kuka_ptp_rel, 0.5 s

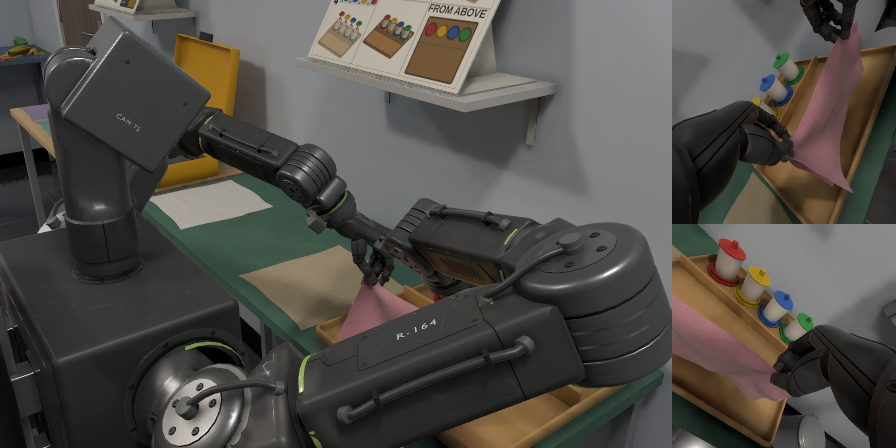R joints 124 38 -116 125 72 -69 90, 477 -97 150, 0 0 -100, 100 0 0, 0, tips 14 33 104, 18 45 104, 7 42 106, -10 39 103, -23 71 92. L joints 117 48 -109 125 76 -56 53, 469 95 149, 0 0 -100, -87 50 0, 0, tips 16 -45 101, 17 -54 105, 4 -35 102, -10 -43 103, -23 -45 92. Torso joints 608. Base. Camera -95 -598 645, 53 74 -41, 81 -58 0

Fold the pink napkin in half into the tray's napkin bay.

R: PTP_REL {A1 -1.77, A2 -0.32, A3 -0.97, A4 0.34, A5 -3.12, A6 0.46, A7 1.74}
L: PTP_REL {A1 -1.78, A2 0.17, A3 -0.80, A4 0.15, A5 -2.61, A6 0.94, A7 0.77}
